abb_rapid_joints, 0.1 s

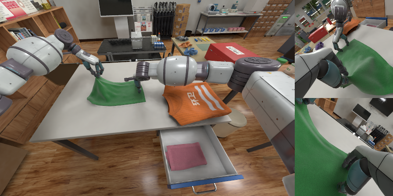R joints 110 31 -96 100 43 -66 73, 794 6 826, 1 0 -100, 99 14 1, 52, tips 21 22 153, 30 94 154, 6 94 154. L joints 105 41 -66 61 109 -88 -77, 853 294 927, 0 0 -100, 8 100 0, 0, tips 21 -45 154, 30 -66 156, 5 -65 154. Torso joints 401. Base. Head -6 49. Camera 225 -8 1349, 66 -6 -75, -10 -100 0
T_ROB_R: MoveAbsJ [110.0,31.2,-95.9,100.1,43.3,-65.7,72.8], vmax, fine, tool0;
T_ROB_R: g_MoveTo 52.3;
T_ROB_R: Set_thumb [21.4,21.6,153.1];
T_ROB_R: Set_index [30.1,94.2,154.3];
T_ROB_R: Set_middle [5.7,94.5,154.5];
T_ROB_L: MoveAbsJ [104.6,40.9,-66.3,60.7,109.5,-87.6,-76.7], vmax, fine, tool0;
T_ROB_L: g_MoveTo 0.0;
T_ROB_L: Set_thumb [21.4,-45.2,154.3];
T_ROB_L: Set_index [30.3,-65.9,155.8];
T_ROB_L: Set_middle [4.8,-64.6,154.5];
Set_torso [401.3];
Set_base [0.0,0.0,0.0];
Set_head [-5.6,48.8];

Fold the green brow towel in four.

T_ROB_R: MoveAbsJ [109.8,31.2,-96.0,100.0,43.1,-65.6,72.9], vmax, fine, tool0;
T_ROB_R: g_MoveTo 52.6;
T_ROB_R: Set_thumb [21.4,21.9,153.1];
T_ROB_R: Set_index [30.2,93.2,154.1];
T_ROB_R: Set_middle [5.8,93.9,154.5];
T_ROB_L: Set_thumb [24.6,-77.0,141.3];
T_ROB_L: Set_index [28.6,-43.1,146.2];
T_ROB_L: Set_middle [6.6,-56.0,150.3];
Set_base [-0.1,0.0,0.0];
Set_head [-5.7,48.8];
